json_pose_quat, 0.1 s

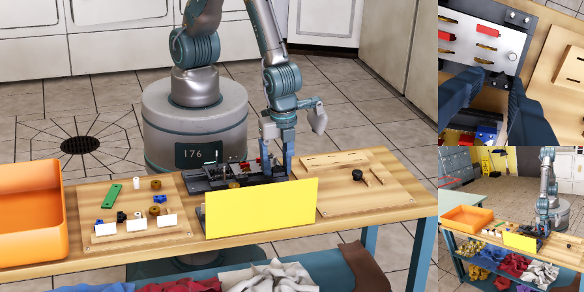R 473 201 842, -1 7 -100, -14 99 7, 38. Base. Camera 1927 -116 1725, -87 9 -48, 10 99 0
{"arm": {"position": [0.473, 0.201, 0.842], "rotation": [0.001, 0.071, -0.997, -0.037], "gripper": 0.038}, "base": [0.000, 0.000, 0.000]}

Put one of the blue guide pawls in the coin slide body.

{"arm": {"position": [0.474, 0.202, 0.844], "rotation": [0.000, 0.070, -0.997, -0.037], "gripper": 0.046}}
